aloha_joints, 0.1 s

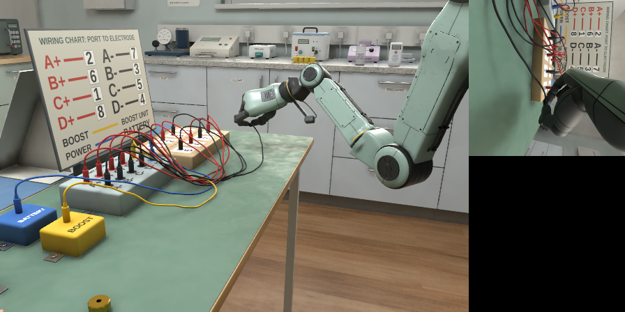R joints 40 9 115 31 -69 -88, 598 -307 794, 50 -58 -65, 80 60 8, 0, tips 23 44 129, 25 68 131, 8 55 75, -14 52 67. Torso joints 463. Base. Camera 235 881 1084, 31 -90 -30, -94 -33 1
[0.692, 0.158, 2.007, 0.542, -1.209, -1.533, 0.00, 0.023, 0.044, 0.129, 0.025, 0.068, 0.131, 0.008, 0.055, 0.075, -0.014, 0.052, 0.067, 0.463, 0.000, 0.000, 0.000]

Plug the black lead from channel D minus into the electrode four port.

[0.652, 0.277, 1.982, 0.475, -1.316, -1.231, 0.00, 0.025, 0.051, 0.125, 0.025, 0.061, 0.127, 0.008, 0.055, 0.075, -0.014, 0.052, 0.067, 0.463, 0.000, 0.000, 0.000]
